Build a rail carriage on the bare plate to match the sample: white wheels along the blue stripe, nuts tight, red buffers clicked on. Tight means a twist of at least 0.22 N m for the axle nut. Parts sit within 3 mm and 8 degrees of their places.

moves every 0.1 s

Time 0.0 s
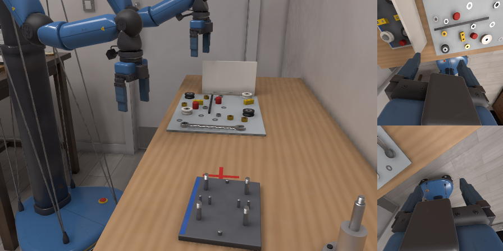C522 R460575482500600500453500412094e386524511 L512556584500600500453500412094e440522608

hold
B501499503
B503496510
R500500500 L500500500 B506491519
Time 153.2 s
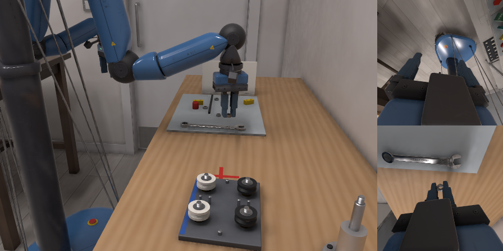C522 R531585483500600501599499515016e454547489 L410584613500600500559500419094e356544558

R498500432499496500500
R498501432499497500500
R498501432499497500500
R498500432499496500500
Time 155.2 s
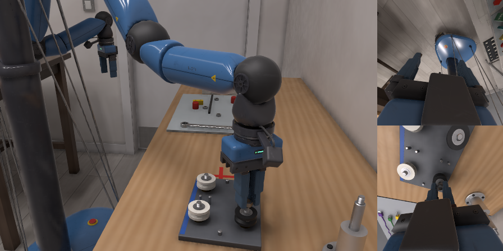C522 R528587379500600500594500534016e478523441 L410584613500600500559500419094e356544558

hold
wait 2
R500502501
R499504501
R499504501
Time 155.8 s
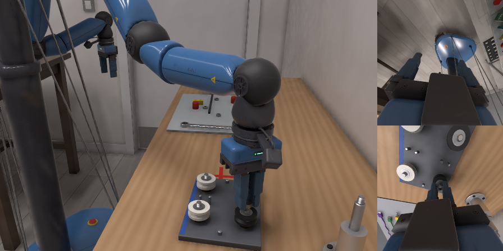C522 R528588380500600500594500534016e478523441 L410584613500600500559500419094e356544558

R500502500
R500502500
R500503500
hold
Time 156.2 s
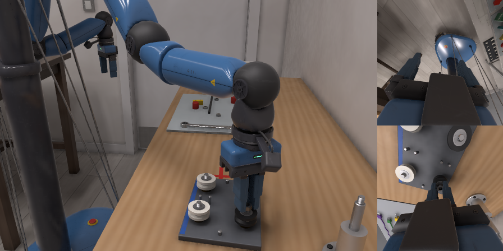C522 R528590380500600500594500534016e478523441 L410584613500600500559500419094e356544558

R500501500
hold
hold
R500501500500523500500
R501501500500546500500
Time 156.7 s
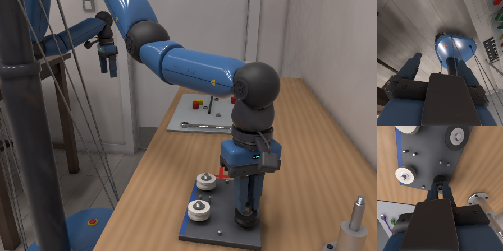C522 R528590380500600500598500520016e478523441 L410584613500600500559500419094e356544558

R501501500500553500500
R501501500500554500500
R501501500500554500500
R500501500500554500500
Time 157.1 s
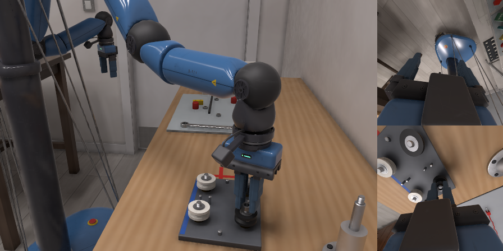C522 R529590380500600500581500441016e478523441 L410584613500600500559500419094e356544558

R500501500500553500500
R500500500501553500500
R500500500501554500500
R500500500500554500500
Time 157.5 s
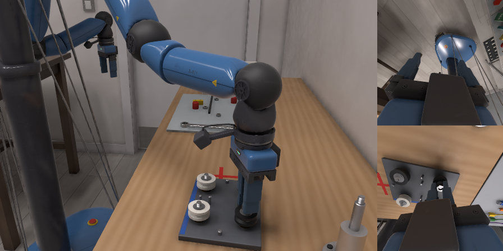C522 R529590379500600500511500401016e478523441 L410584613500600500559500419094e356544558

R499500500500554500500
R499500500500553500500
R499500500500553500500
R499500500501554500500
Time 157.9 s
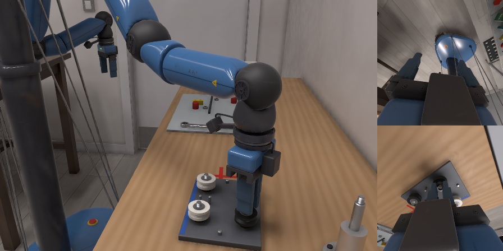C522 R529590379500600500434500425016e478523441 L410584613500600500559500419094e356544558

R499500500501554500500
R499500501500554500500
R499500501500554500500
R499500501501554500500
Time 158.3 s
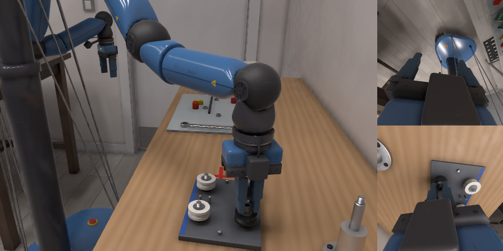C522 R528590379500600500400500498016e478523441 L410584613500600500559500419094e356544558

R499500501500554500500
R499500501500553500500
R500500502501553500500
R500500502500554500500
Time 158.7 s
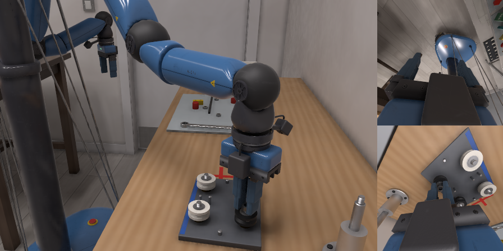C522 R528590379500600500431500573016e478523441 L410584613500600500559500419094e356544558

R500500502500554500500
R500500502500554500500
R500500501500554500500
R501500501500552500500
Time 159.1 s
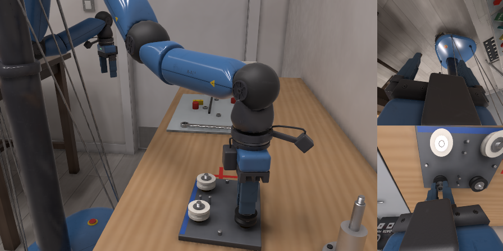C522 R528590379500600500508500600016e478523441 L410584613500600500559500419094e356544558

R501500501500547500500
R501500501500540499510
R501500501500524500500
hold
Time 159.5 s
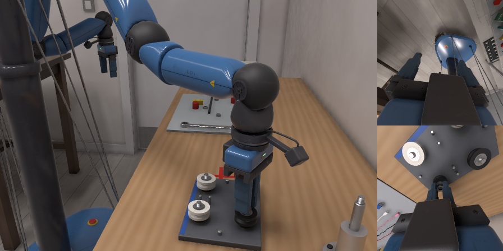C522 R528590379500600500561500579016e478523441 L410584613500600500559500419094e356544558

hold
R500500500
hold
hold
hold
